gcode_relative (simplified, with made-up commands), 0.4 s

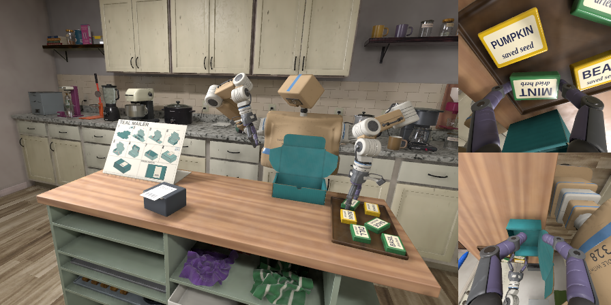R 334 -196 206, 0 34 -94, -100 0 0, 25, tips 0 -21 146, 0 21 146. L 429 230 26, -3 -7 -100, 91 -40 0, 73, tips 0 46 146, 0 -43 146. Base. Camera 1430 27 468, -92 -29 -27, -31 95 3

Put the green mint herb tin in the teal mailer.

T1 G91 G1 X0.0 Y0.0 Z0.0 A0.0 B0.0 C0.0 S25.8
T2 G91 G1 X-8.1 Y-12.4 Z71.2 A0.0 B-0.1 C-1.7 S57.8
